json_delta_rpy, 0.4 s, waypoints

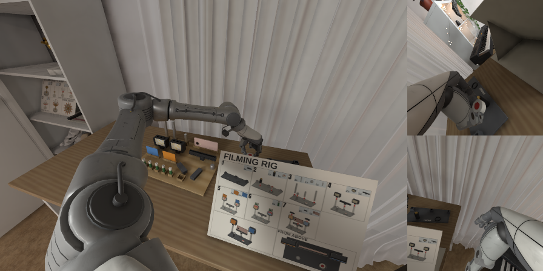R 649 -147 321, -10 28 -96, 98 21 -4, 104, tips 9 -10 133, 25 112 135, 7 113 135, -11 113 131. L 657 320 123, 12 0 -99, -48 88 -6, 14, tips 15 -29 134, 16 -70 135, 7 -48 68, -11 -47 60. Base. Head 46 33. Camera 123 71 588, 58 61 -55, 72 -69 0

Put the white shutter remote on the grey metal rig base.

{"right": {"position": {"x": 0.0, "y": -0.2, "z": -0.2}, "rotation": {"roll": 0.1, "pitch": 0.0, "yaw": 0.0}}, "left": {"position": {"x": 99.2, "y": -118.2, "z": -8.2}, "rotation": {"roll": 0.2, "pitch": -0.9, "yaw": 8.2}, "grip": 0.00, "thumb": {"thumb_x": 0.9, "thumb_y": -16.2, "thumb_z": -4.0}, "index": {"index_x": 2.0, "index_y": 15.2, "index_z": -5.1}, "middle": {"middle_x": 0.0, "middle_y": 0.5, "middle_z": 0.4}, "ring": {"ring_x": 0.0, "ring_y": 0.7, "ring_z": 0.3}}}
